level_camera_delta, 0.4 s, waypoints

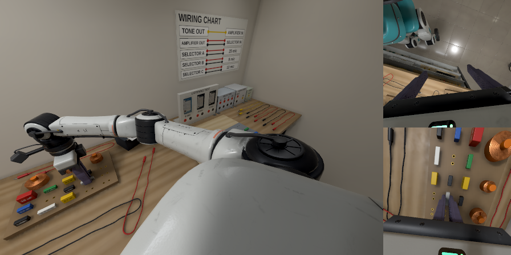R -420 464 302, -1 100 0, -60 0 80, 11. L -324 214 -298, 0 100 0, -43 0 -90, 128. Base. Head -64 35. Camera 1357, 0 57 82, 100 0 0

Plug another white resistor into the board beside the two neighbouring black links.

R500498500501500499515 L500500500 B500500500 E500500
